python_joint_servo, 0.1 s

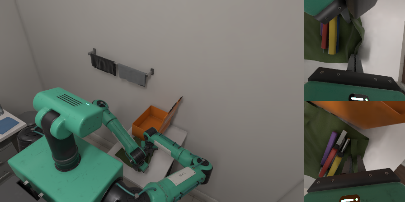R joints 73 26 -96 96 71 -79 38, 558 -75 14, 2 -2 -100, 57 -82 3, 17. L joints 78 4 -109 106 -123 80 -80, 434 -84 16, 26 0 -97, -16 -99 -5, 2. Torso joints 654. Base. Camera -138 -368 1063, 72 33 -61, 49 -87 10
right.servo_j([1.271, 0.453, -1.672, 1.671, 1.241, -1.387, 0.660])
right.gripper.move(0.017)
left.servo_j([1.356, 0.077, -1.904, 1.857, -2.142, 1.391, -1.397])
left.gripper.move(0.002)
torso.move(0.654)
base.move(0.000, 0.000, 0.000)

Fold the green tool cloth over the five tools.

right.servo_j([1.268, 0.451, -1.673, 1.669, 1.239, -1.386, 0.661])
right.gripper.move(0.013)
left.servo_j([1.354, 0.078, -1.907, 1.855, -2.143, 1.390, -1.399])
left.gripper.move(0.003)
